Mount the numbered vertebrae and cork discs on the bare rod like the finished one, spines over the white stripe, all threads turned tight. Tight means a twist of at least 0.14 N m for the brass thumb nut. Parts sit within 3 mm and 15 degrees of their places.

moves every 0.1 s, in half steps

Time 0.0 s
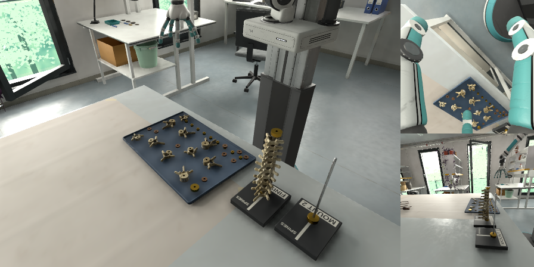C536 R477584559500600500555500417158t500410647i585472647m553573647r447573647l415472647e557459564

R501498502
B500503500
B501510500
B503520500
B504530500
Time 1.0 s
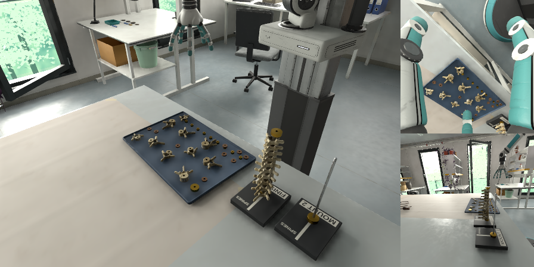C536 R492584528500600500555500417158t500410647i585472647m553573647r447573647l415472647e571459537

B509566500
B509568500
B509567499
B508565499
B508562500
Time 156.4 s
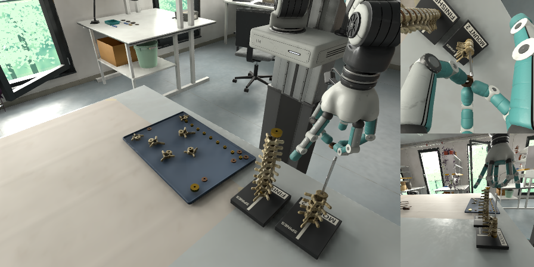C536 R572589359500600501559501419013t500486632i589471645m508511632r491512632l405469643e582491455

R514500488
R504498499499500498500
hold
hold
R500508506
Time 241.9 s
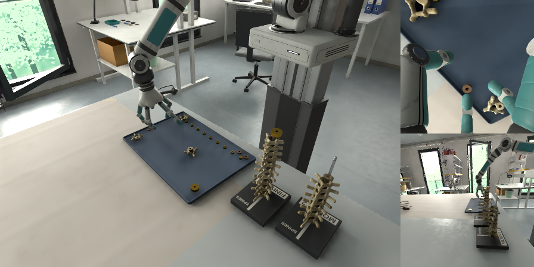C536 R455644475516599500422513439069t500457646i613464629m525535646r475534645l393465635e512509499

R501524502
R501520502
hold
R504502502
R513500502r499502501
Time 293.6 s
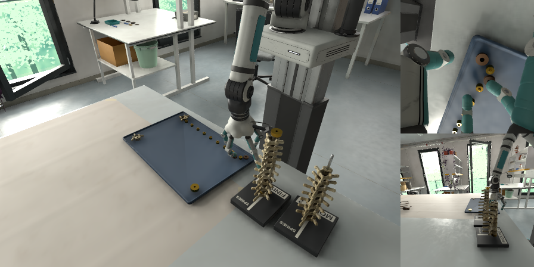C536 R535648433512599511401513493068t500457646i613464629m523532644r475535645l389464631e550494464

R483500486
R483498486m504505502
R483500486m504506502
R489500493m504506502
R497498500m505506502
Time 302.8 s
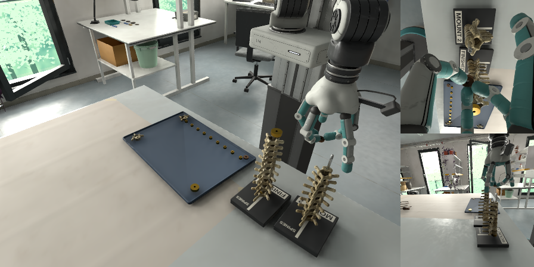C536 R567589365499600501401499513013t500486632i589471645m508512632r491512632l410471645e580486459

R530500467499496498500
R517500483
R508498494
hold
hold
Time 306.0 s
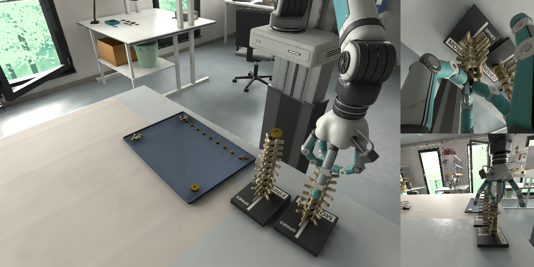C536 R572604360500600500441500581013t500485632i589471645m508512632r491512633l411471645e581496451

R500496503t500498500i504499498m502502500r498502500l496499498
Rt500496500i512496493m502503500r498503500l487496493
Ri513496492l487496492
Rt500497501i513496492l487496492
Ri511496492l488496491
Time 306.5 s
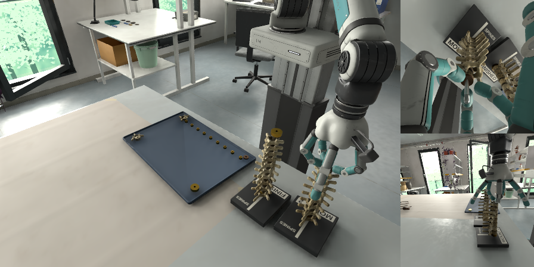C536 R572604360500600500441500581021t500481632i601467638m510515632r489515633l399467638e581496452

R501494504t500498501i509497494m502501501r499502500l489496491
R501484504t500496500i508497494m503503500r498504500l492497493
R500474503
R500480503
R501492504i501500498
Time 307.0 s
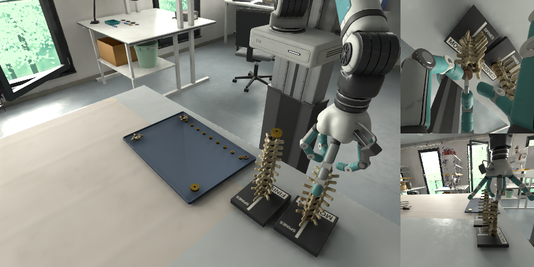C536 R572601360500600500441500581029t500477633i611464631m513518632r487518633l388464630e581494452

hold
Ri503499497l499500500
Rm500501501
Rt500492507i504499496m505507507r495506506
Rt500473515m517523516r483523515
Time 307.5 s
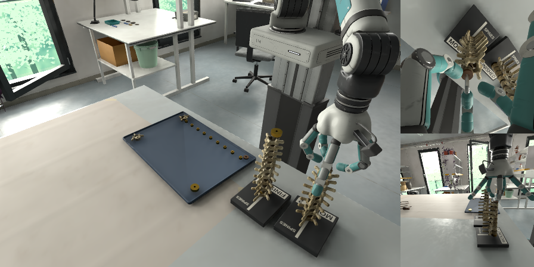C536 R572601360500600500441500581037t500473636i611464631m515521636r485521636l387463629e581494452

Rt500453516m530541516r470541516
Rt500445508i503499497m531543509r469543509
Rt500459500m525535499r474535499
Rt500476497m514520496r486520496
Rm507509497
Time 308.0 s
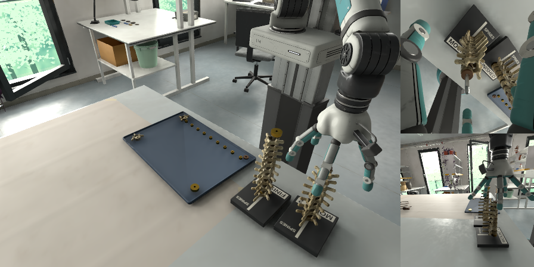C536 R572601360500600500441500581156t500414648i611464631m550569648r450569648l387463629e581494452

hold
Rr499501500
hold
R500484503t500508500i501499499m498498500r502497500
R500464503t500512500m496495500r505493500
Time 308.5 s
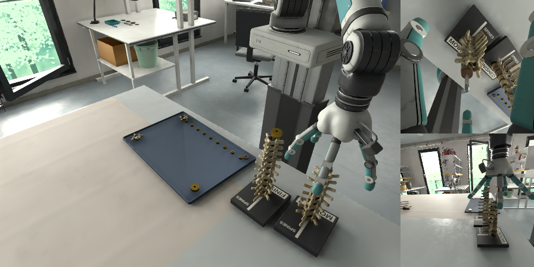C536 R572600360500600500441500581158t500412647i612464630m552572647r448572647l387463629e581494453

R500442503t500511500m494492500r506491500
R500424506t500509500i501500499m494491500r506491500
R480430520t500506500m494491500r506492500
R445456544t500505500m494491500r506491500
R418482561t500504499m494492499r507491499
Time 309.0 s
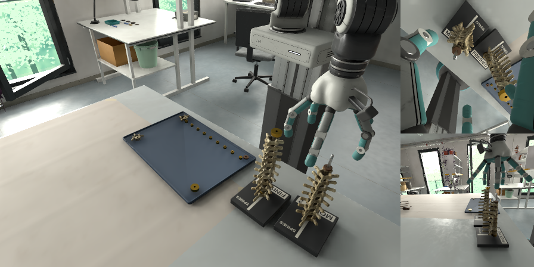C536 R566585364500600500441500581131t500427647i611464631m543559647r457559647l387463629e580486459

R410494568t500505500m494492500r507491500
R412498569t500506500m494491500r507491500
R412498569501502502500t500507500m493491500r507491500
R410498568t500508500m493491500r507491500
R410498568t500508500m493491500r507490500
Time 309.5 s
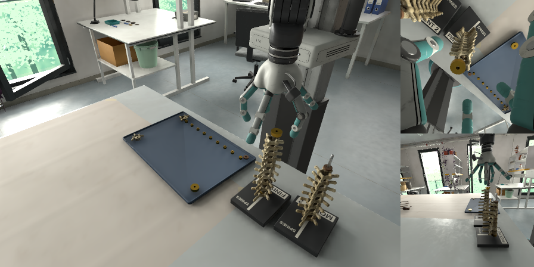C536 R541584382500600500442500582103t500436647i611464631m534547647r467546647l387463629e570477470

R410500568t500508500m493491500r507490500
R410500568t500508500m493490500r507490500
R412510569t500508500m493490500r507490500
R415524567t500509500m493490500r506491500
R417538562t500510500m497496500r503496500
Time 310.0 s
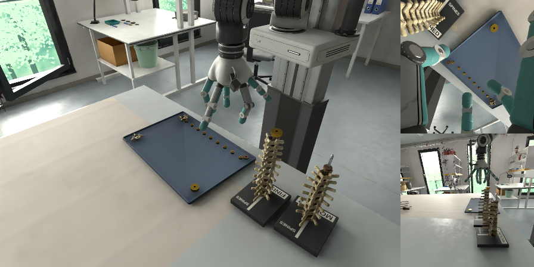C536 R517587399500600500442500581073t500448647i611464631m524533647r477532647l387463629e561475477

R419544563t500511500m497496500r503496500
R419546563t500512500m498497500
R419548563498502501500t500503500m499498500r501499500
R421548561t500507498i501500499m495493498r504494498l501500501
R421548561t500502500i502499498m499499500r500499500l500500499
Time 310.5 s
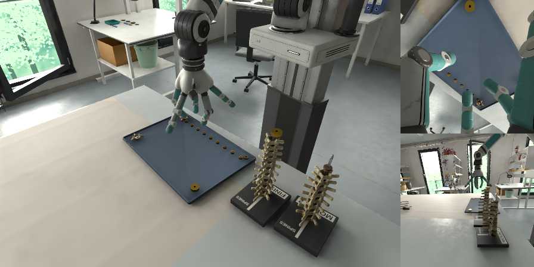C536 R493602417500600499443501582054t500462646i611464631m520527646r480527646l387463629e549479480

R420546560t500503499m499499499r501499499
R418546561t500507498i500500499m497496498r503497498l502501502
R418546561t500502500i501500499m501502500r499502500l498499498
R421548561i501500499m501502501r498502501l498499498
R421548561l496499496
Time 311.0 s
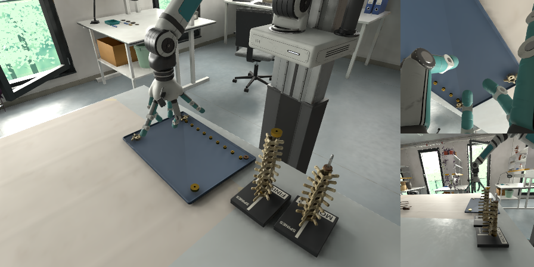C536 R470615433500600499443501582052t500465646i610464632m520528646r480527646l390464632e535488483

R421548561i504499496l497499497
R419546563501502502500
R419546563l497499497
R422546560
R426546558
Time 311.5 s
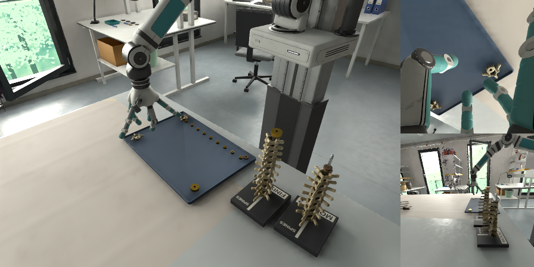C536 R448629449500600500443500582054t500465646i611464631m520528647r479528646l389464631e521502488

R432540552
R441534545
R453526537
R466520528
R479512518
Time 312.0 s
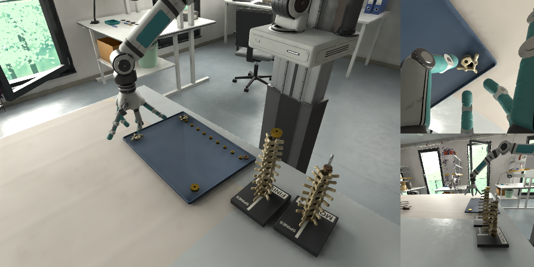C536 R435637458500600500444500583054t500465646i611464631m520528647r479528646l389464631e512516493

hold
R500498503
hold
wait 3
R503498500
hold
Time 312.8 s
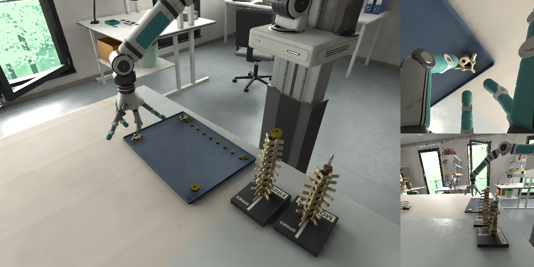C536 R434637459500600500443500582054t500465646i611464631m520528647r479528646l389464631e512517493

hold
hold
R503520500t500503500i502499498m498497500r502498500l498499498
R504540502500498500500t500502499m499498499
R504546502t500508497i500499500m495493497r505494497l501500500
R501538502t500502500i502499498m499499500r501499500l499500499
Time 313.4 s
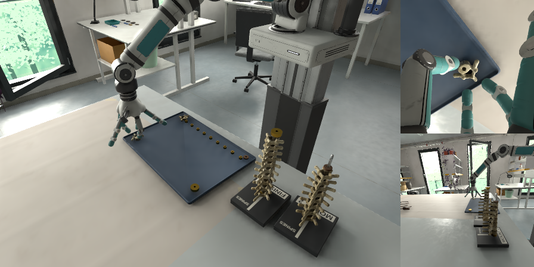C536 R434646459500600500443500582045t500470645i611464631m518524645r482525645l390464631e511522492

R503532503t500503499i501500499m498497499r502497499
R503524503t500507498i499501501m496494498r504494498l500501500
R501512502t500498501i502500498m501501501r499501501l497499497
Rt500502500i501500499m499498500r501499500l498499498
Rt500495503i504499496m503504502r497504502
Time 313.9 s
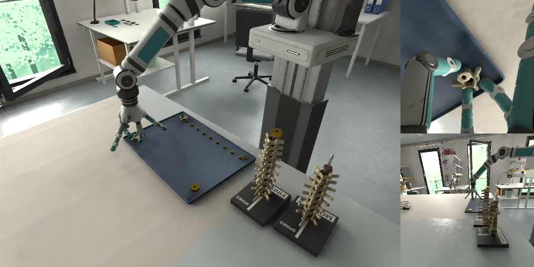C536 R435650459500600500443500582041t500472645i609465632m517523645r483523646l391464633e510526492

Rt500498501i503499497m501501501r500501501l496499496
Rt500502501m498498501r502498501
Rm498497501r504494501l497499497
Rt500504500m497496500r502496500
Rt500504500m497496500r503496500
Rt500504501m497496500r502497500
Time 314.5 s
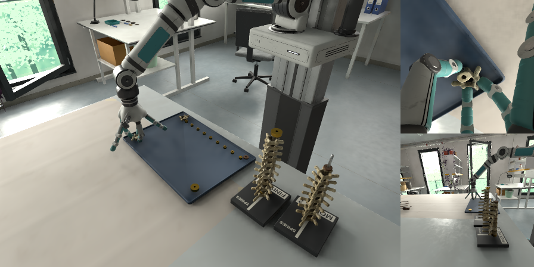C536 R435650459500600500443500582033t500475646i610465632m514520647r486520647l390464632e510526492

Rt500504500r502497500
Rt500503499m498497499r502497499
Rt500507496i499500500m496494496r505494496l501500500
Rt500505497i496501504m497496497r503496497l504501504
Rt500506497i494502505m497496497r504495497l506502505
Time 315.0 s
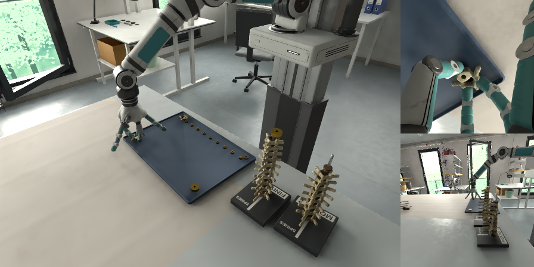C536 R435650459500600500443500582028t500477646i607465635m513517646r487518646l393465634e510526492

Rt500508496i495502504m495494497r505494497l505502504
Rt500511494i496501503m494492495r506492495l504502503
Rt500512494i496501503m493492495r506491495l505502503
Ri496501503l505501503
R503496503m493491495r507490494l505501503
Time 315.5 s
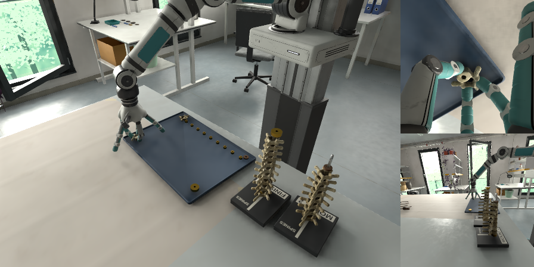C536 R435650459500600500443500582028t500478646i600467640m513517646r487517646l401468640e510526492

R503492503t500512494i499500501l506502504
R501484502
R509472495
R518458490
R526444484500498500500
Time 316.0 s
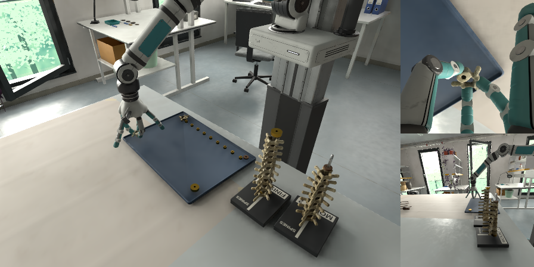C536 R437643457499600500443500582027t500478646i599468641m513517646r487517646l406470644e511520492

R533436477499496498500
R550434466499492498500
R562438456500486500500
R573444447500480500500
R579450444502476499500
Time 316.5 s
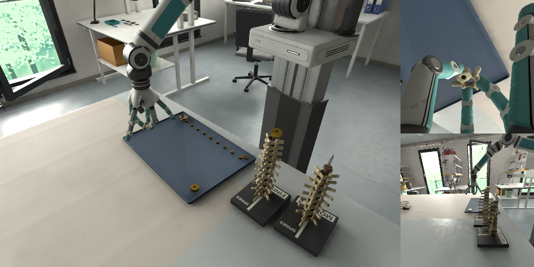C536 R450628447499600500434500575027t500478646i599468641m513517646r487517646l406470644e521503488

R579454444502476499500
R577454446499476498500
R577454446499476498500
R579452444500476500500
R579452444500476500500
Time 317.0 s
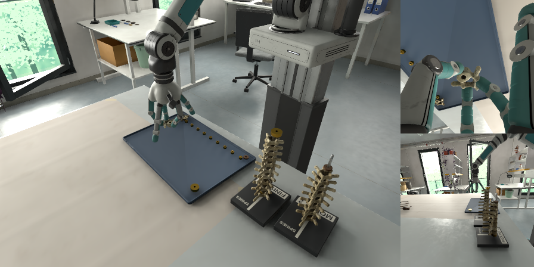C536 R474615430499600500418499557027t500478646i599468641m513517646r487517646l406470644e534490482

R577454446499476498500
R577454446500476497500
R577454446500476497500
R577452446500476500500
R578454447500476500500
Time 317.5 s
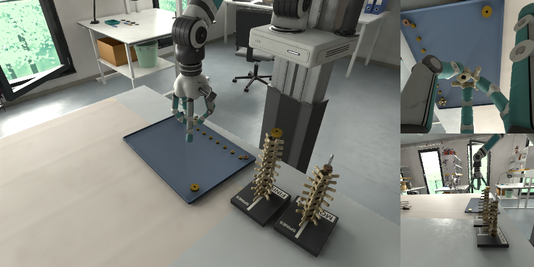C536 R493604416500600500408499538027t500478646i599468641m513517646r487517646l406470644e547481478

R580452446499476498500
R577454446499476498500
R577454446499476498500
R577452446500476500500
R579454444500476500500
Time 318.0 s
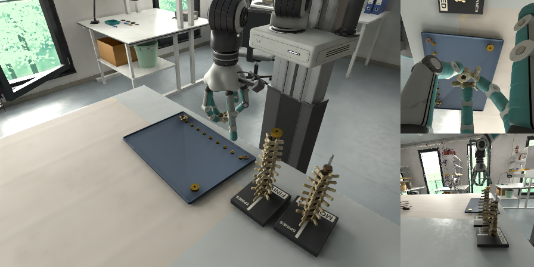C536 R514592400500600500401500516027t500478646i599468641m513517646r487517646l406470644e559476476

R579456444499476498500
R580464443499476498500
R583476443500476500500
R586488441500474500500
R585496439499474498500
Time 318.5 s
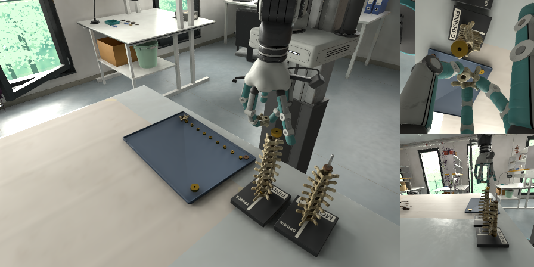C536 R539584381499600500400499490027t500478646i599468641m513517646r487517646l406470644e569477470

R585502439499476498500
R584504442500476500500
R583504443500476500500
R576504447499478498500
R565502456499482498500
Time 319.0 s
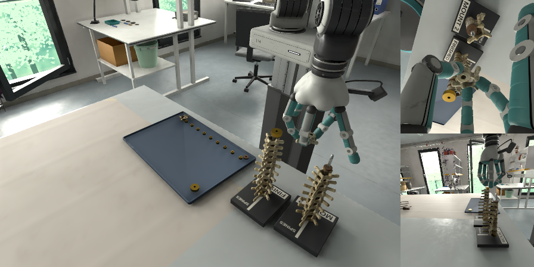C536 R559585366500600500404500471027t500478646i599468641m513517646r487517646l406470644e577485460

R556502464499484498500
R542500472499486498500
R529500481500492500500
R516498491498496501500
hold
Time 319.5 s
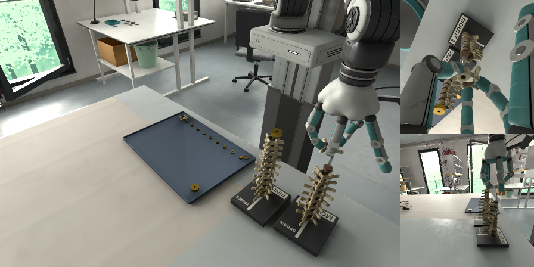C536 R569586359500600500408500461027t500478646i599468641m513517646r487517646l406470644e581490455

R501496504499500498500
hold
R500498503
hold
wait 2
R500496506
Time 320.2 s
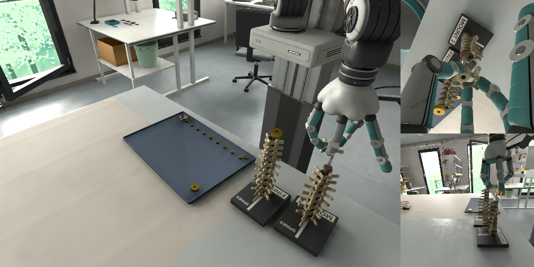C536 R569586359500600500408500461027t500478646i599468641m513517646r487517646l406470644e581490455

hold
hold
hold
R503510503
R507522502
R507522502500494500500
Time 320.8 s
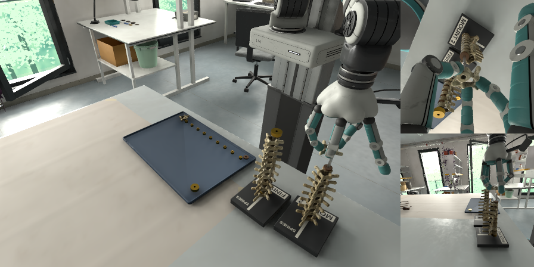C536 R569589359500600500408500461027t500478646i599468641m513517646r487517646l406470644e581491455

R504512502500486500500
R503506503500478500500
R503502503500470500500
R503502503498464501500
R501502502498464501500
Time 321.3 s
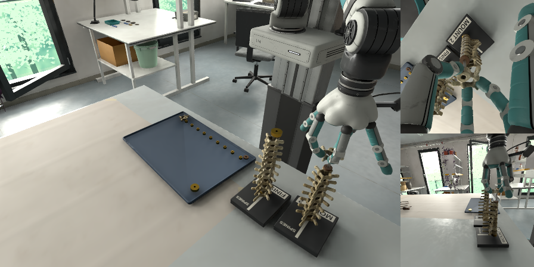C536 R570591359500600500417500444027t500478646i599468641m513517646r487517646l406470644e581492454

R501504502500468500500
R501504502500472500500
R500502503500482500500
R501498504
hold
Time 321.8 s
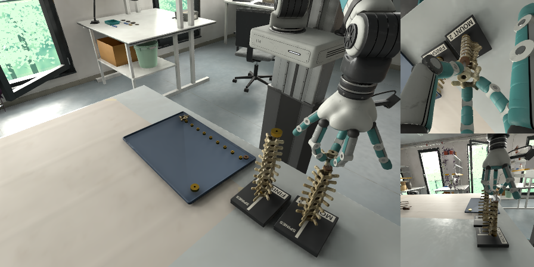C536 R570593358500600500433500426027t500478646i599468641m513517646r487517646l406470644e581493454

hold
R500516503
R500532503t500511494i501500499r508491494
R501536504
R501528504
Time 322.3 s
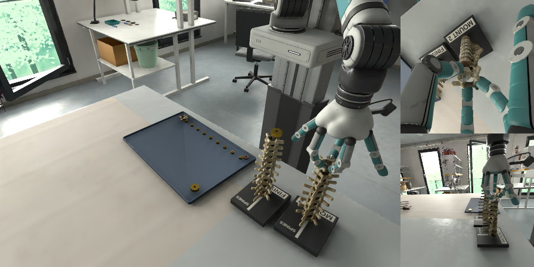C536 R570597358500600500433500426027t500478646i598468641m513517646r488517646l406470644e581495452

R501514504
R501502504t500512494m492491494
hold
hold
Rt500509496i503499498m494494496r505493496l499499499
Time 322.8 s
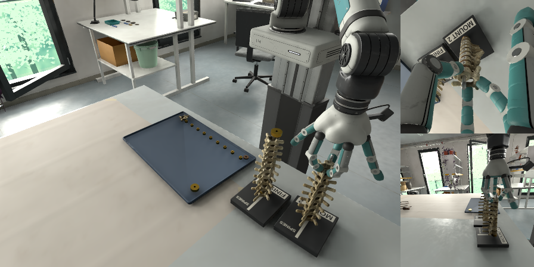C536 R570600358500600500433500426027t500478645i595469643m513517646r488517646l406470644e581496452

Rt500489505i504499497m505509504r494508504l494498496
Rt500467507i509497493m517524507r477532507l490497493
Rt500447505i516495488m531543505r464550503l488496492
R500498503t500445498m531542501r469542500l488496491
Rt500463495i511496491m522529497r481526496l489496491
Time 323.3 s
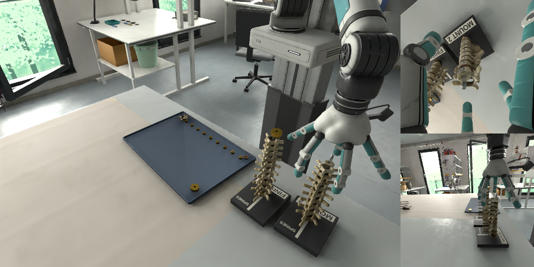C536 R570600358500600500433500426134t500422651i607465634m542558652r455562651l392465634e581496452

Rt500480494i504499497m515521493r489515494l494498495
Rt500493497i504499496
Rt500497498l498499498
hold
Rt500499500l499500499
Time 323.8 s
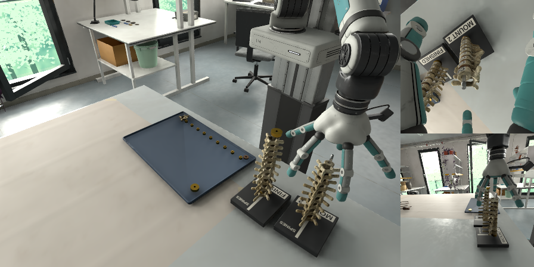C536 R570600358500600500433500426158t500410646i612464630m552573646r447573647l388463630e581496452

R501492504t500506500m499498500r501498500
R501474504t500511500m497495500r503495500
R501454504t500512500m495492500r505493500
R501436504t500510500m494491500r506492500
R496430511500504500500t500507500m494491500r506491500
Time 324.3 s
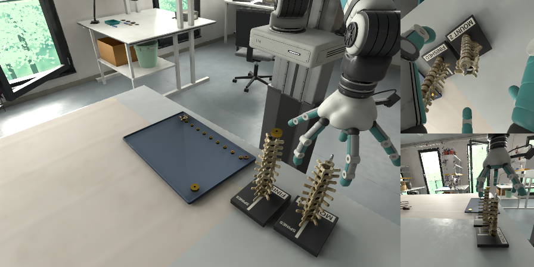C536 R570592358500600500433500426143t500423647i612464629m547565647r452565647l388464629e581493454

R480440535500514503500t500505500m494491500r507491500
R463460565501524504500t500504500m493491500r507491500
R453478581501532504500t500505500m493491500r507491500
R450492587500534506500t500506500m493491500r507491500
R450500589500536506500t500507500m493491500r507491500
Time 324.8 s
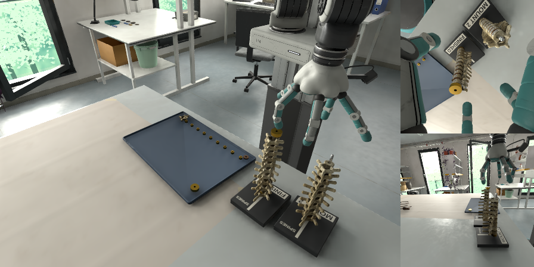C536 R559583377496600500416497446113t500432647i612464629m537551647r463551647l387464629e579478466

R450500589500536506500t500507500m493490500r507491500
R448498588500534506500t500508500m493490500r507490500
R450498589500534506500t500508500m493490500r507490500
R450498589500536506500t500508500m493491499r507490499
R450500589498536507500t500508500m497496500r503496500
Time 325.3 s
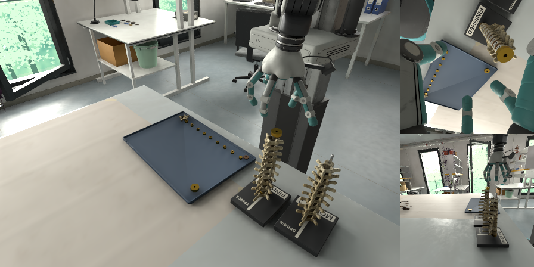C536 R545583400491600501403492477083t500444647i612464629m527537646r473537646l387464629e576467481

R450506589498534507500t500509500m497497499r503496499
R452518585498534507500t500511500m499498499r501498499
R460546573500530506500t500502500m498498500r502498500
R467570560500524506500t500510497i496501503m494491497r506491497l504501503
R475590542498516504500t500502500i501500500m500499500r500499500l500500499
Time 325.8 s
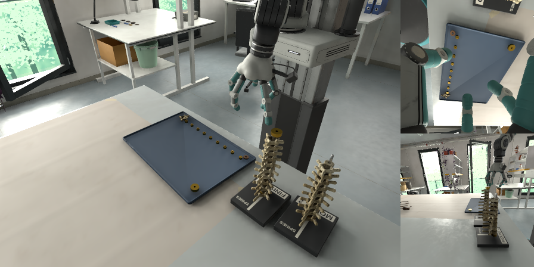C536 R534593418487599502401487503071t500453646i612464630m524534646r476534646l388464630e573464488

R485596529498510501500t500502500m500499500r500499500l499500499
R489600525500508503500t500500501i502499498m503504501r497504501l497499498
R490600522500508503500t500501499
R490594522498508501500
R490586522497506503500
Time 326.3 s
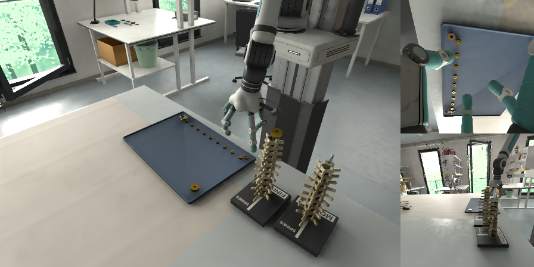C536 R530623425485599503402485512070t500457645i612463629m525534646r475534646l387463629e564474475

R493574519497504503500
R494562515498504501500
R495546512498504501500
R496532511
R498514507500502500500
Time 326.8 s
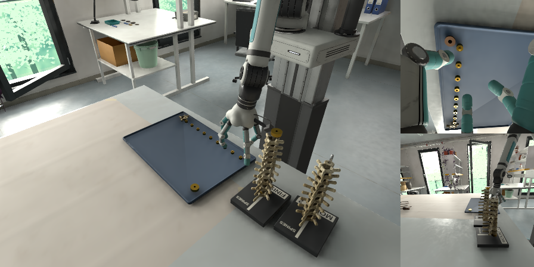C536 R528637428485599502402484515070t500457645i613463629m525535646r475535646l387463629e559483468

hold
hold
R501502502
R501520502
R501538502
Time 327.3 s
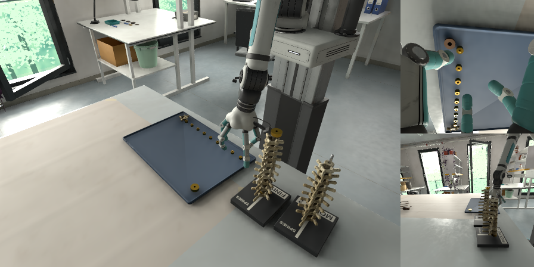C536 R528640428485599503402484516070t500457645i613463629m525535646r475535646l387463629e558485466

R500540503
R500532503
R501524504
R501518504
R501510502
